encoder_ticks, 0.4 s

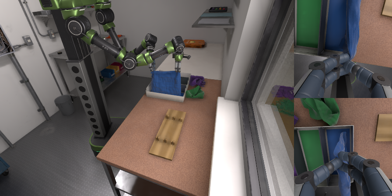R joints -8 44 69 38 -97 118, 708 -70 254, 0 -1 -100, -17 -99 1, 0, tips 0 -10 142, 12 -1 144, -12 -2 144. L joints -21 17 112 42 -106 121, 504 -23 243, 11 -6 -99, -16 -99 4, 0, tips 0 9 141, 12 3 145, -12 7 142. Torso joints 680. Base. Camera 665 -1181 768, -16 81 -57, 99 15 -6
1961,2550,2836,2478,941,3386,0,0,-10,142,12,-1,144,-12,-2,144,1804,2246,3321,2523,837,3422,0,0,9,141,12,3,145,-12,7,142,680,0,0,2048

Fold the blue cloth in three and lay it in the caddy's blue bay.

1934,2584,2813,2471,947,3412,0,0,14,128,12,-21,132,-12,-21,132,1848,2221,3390,2545,836,3382,0,0,-14,128,12,24,131,-12,21,133,680,0,0,2048
